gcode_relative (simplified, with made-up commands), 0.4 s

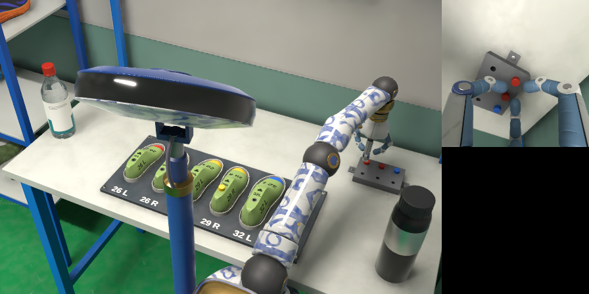R 671 -119 63, -1 0 -100, 100 0 -1, 30, tips 0 -23 132, 20 11 132, -20 11 133. Base. Camera -655 -212 1156, 69 32 -65, 42 -91 1

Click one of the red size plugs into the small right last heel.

G91 G1 X1.2 Y-1.3 Z-13.0 A0.0 B0.0 C0.0 S29.3
